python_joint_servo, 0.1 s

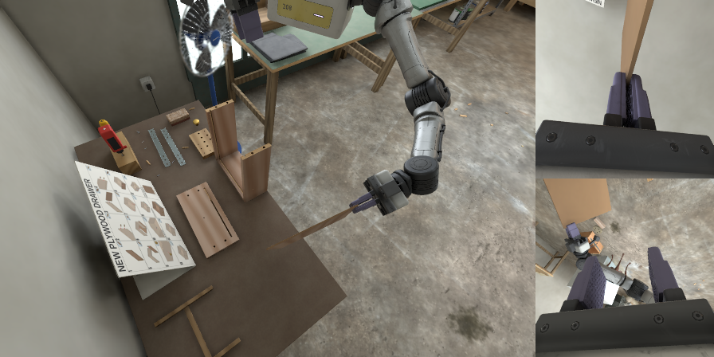R joints 128 15 -115 82 -44 61 99, 558 25 1412, 13 40 -91, -68 -63 -38, 50. L joints 49 47 -36 64 116 -45 -53, 708 394 1164, 71 -64 -29, 62 76 -18, 4. Torso joints 502. Base. Camera 1050 284 1700, -50 -19 -85, -43 90 5
right.servo_j([2.242, 0.263, -1.999, 1.429, -0.767, 1.061, 1.726])
right.gripper.move(0.050)
left.servo_j([0.848, 0.817, -0.630, 1.123, 2.026, -0.787, -0.925])
left.gripper.move(0.004)
torso.move(0.502)
base.move(0.000, 0.000, 0.000)

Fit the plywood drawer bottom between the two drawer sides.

right.servo_j([2.238, 0.252, -2.022, 1.446, -0.642, 0.997, 1.945])
left.servo_j([0.913, 0.914, -0.713, 1.194, 2.071, -0.903, -0.524])
left.gripper.move(0.000)
